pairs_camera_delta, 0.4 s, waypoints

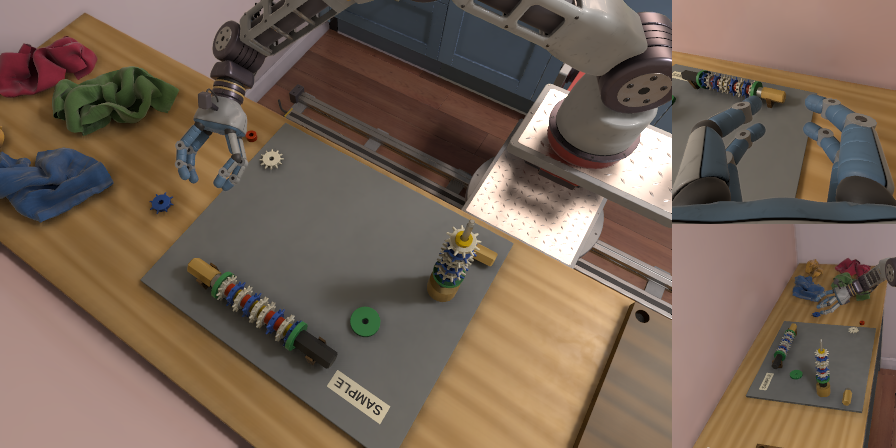R -240 -86 864, -24 97 -4, -96 -23 15, 47, tips 18 -32 147, 18 32 147, -18 32 147, -18 -32 147. Base. Camera 853, -4 -47 -88

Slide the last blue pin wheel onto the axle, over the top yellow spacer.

position x=-133 y=+9 z=+75 rotation rx=+0.7 ry=+7.4 rz=+12.5 grip=-1 thumb thumb_x=+0 thumb_y=+0 thumb_z=+0 index index_x=+0 index_y=+0 index_z=+0 middle middle_x=+0 middle_y=+0 middle_z=+0 ring ring_x=+0 ring_y=+0 ring_z=+0 | base forward=+0 left=+0 turn_left=+0.0
